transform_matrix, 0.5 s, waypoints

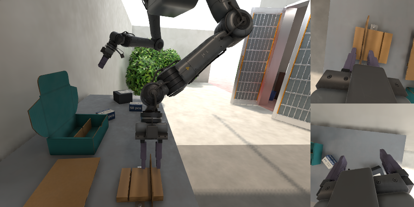R 374 -228 275, 53 3 -85, 5 -100 0, 94. L 244 502 52, 11 41 -91, 97 -26 0, 33. Base. Camera 360 835 362, -32 -89 -32, -94 33 5
right matrix: 0.850 0.050 0.525 0.374 0.041 -0.999 0.028 -0.228 0.526 -0.002 -0.851 0.275; gripper: 0.094
left matrix: 0.235 0.966 0.110 0.244 0.874 -0.259 0.411 0.502 0.425 0.000 -0.905 0.052; gripper: 0.033
base: 0.000 0.000 0.000

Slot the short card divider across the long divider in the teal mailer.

left matrix: 0.238 0.966 0.102 0.243 0.875 -0.259 0.409 0.502 0.421 -0.008 -0.907 0.052; gripper: 0.000
